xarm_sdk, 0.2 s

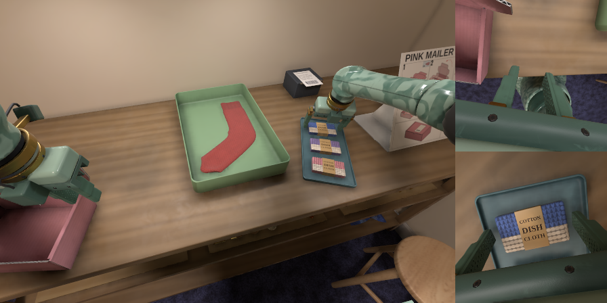R 647 -454 829, 24 -10 -97, -36 -93 1, 108. L 402 208 983, 12 -11 -99, -15 -98 10, 34. Base. Head -11 48. Camera 165 -15 1318, 65 -13 -75, -19 -98 0
right.set_servo_cartesian([646.7, -454.4, 829.4, 179.7, -14.8, -20.9])
right.set_gripper_position(831)
left.set_servo_cartesian([401.5, 208.2, 983.2, 174.4, -7.8, -7.6])
left.set_gripper_position(263)
base.move(0.0, 0.0, 0.0)
head.move(-11.1, 48.4)

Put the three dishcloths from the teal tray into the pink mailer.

right.set_servo_cartesian([647.5, -455.4, 822.0, 179.6, -15.3, -21.0])
left.set_servo_cartesian([401.1, 208.1, 983.4, 174.4, -7.8, -7.6])
base.move(-0.1, 0.0, 0.0)
